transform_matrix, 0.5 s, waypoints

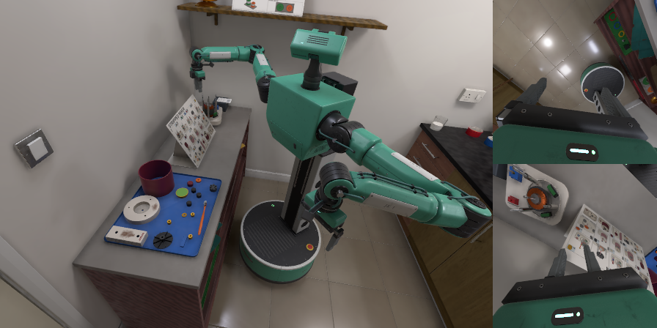R 278 -694 312, -1 -1 -100, -5 100 -1, 35. L 389 448 313, 0 0 -100, 0 -100 0, 110. Base. Camera 818 675 900, -44 -64 -63, -85 53 7
right matrix: -0.998 -0.054 -0.011 0.278 -0.054 0.999 -0.011 -0.694 0.012 -0.010 -1.000 0.312; gripper: 0.035
left matrix: 1.000 0.001 -0.002 0.389 0.001 -1.000 0.000 0.448 -0.002 0.000 -1.000 0.313; gripper: 0.110
base: 0.000 0.000 0.000

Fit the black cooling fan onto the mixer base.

right matrix: -0.883 -0.469 -0.009 0.379 -0.469 0.883 -0.002 -0.514 0.009 0.002 -1.000 0.308
left matrix: 1.000 0.001 -0.001 0.390 0.001 -1.000 -0.001 0.448 -0.001 0.001 -1.000 0.313
